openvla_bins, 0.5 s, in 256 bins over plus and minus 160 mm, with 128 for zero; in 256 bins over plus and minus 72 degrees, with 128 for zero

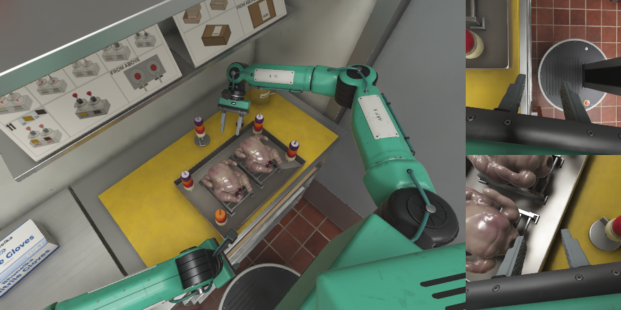R -10 -95 922, -16 91 38, -96 -23 14, 50. L -9 301 711, 36 26 90, 56 71 -43, 49. Base. Camera 856, 0 -52 -86

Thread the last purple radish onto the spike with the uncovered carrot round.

153 73 192 145 108 93 116 128 128 128 128 128 128 114 128 128 128
